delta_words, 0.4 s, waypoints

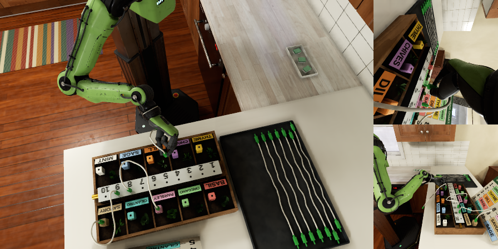R -98 834 286, -16 59 -80, 98 0 -19, 0, tips 17 36 124, 17 59 125, 7 45 63, -10 43 55. Base. Camera 1934, -2 90 43, 100 2 0

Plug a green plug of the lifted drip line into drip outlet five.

R left 6 down 9 near 55 tipaway 5 cw 15 tipright 3 close 1t501517494i502483494m500500500r500500500 B500500500
